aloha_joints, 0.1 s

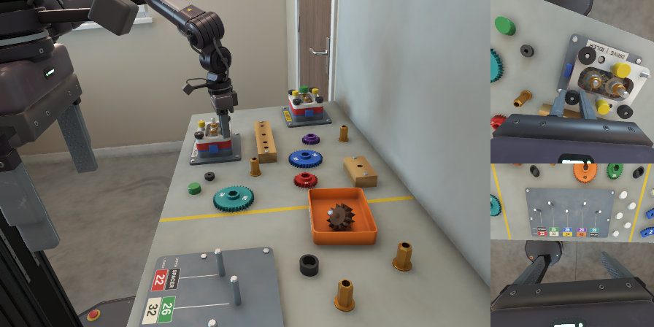R joints 14 136 -9 117 -74 43 113, 339 -437 313, 0 0 -100, 0 -100 0, 110. L joints 109 32 -126 94 -63 14 -24, 512 181 83, 0 0 -100, -10 99 0, 25. Torso joints 771. Base. Camera 483 -713 470, 8 87 -49, 99 -14 -9
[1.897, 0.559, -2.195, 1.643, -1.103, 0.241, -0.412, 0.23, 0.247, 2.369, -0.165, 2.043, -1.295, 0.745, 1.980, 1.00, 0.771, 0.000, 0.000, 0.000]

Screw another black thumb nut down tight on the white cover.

[1.898, 0.557, -2.196, 1.638, -1.105, 0.245, -0.930, 0.09, 0.246, 2.369, -0.164, 2.043, -1.295, 0.745, 1.979, 1.00, 0.771, 0.000, 0.000, -0.001]
